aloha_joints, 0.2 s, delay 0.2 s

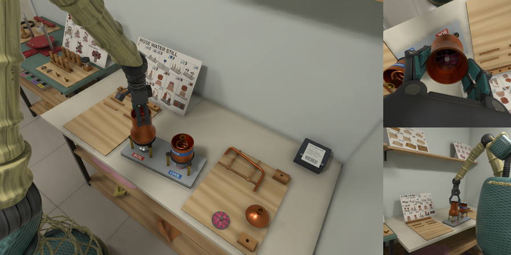R joints 158 1 1 126 -1 -33 44, 584 -220 232, 0 0 -100, 68 73 0, 78. Torso joints 590. Base. Camera 30 -694 913, 63 28 -72, 46 -89 5
[2.766, 0.010, 0.010, 2.197, -0.023, -0.569, 0.774, 0.70, 0.590, 0.000, 0.000, 0.000]

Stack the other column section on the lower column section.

[2.764, 0.009, 0.011, 2.197, -0.022, -0.567, 0.775, 0.85, 0.590, 0.000, 0.000, 0.000]
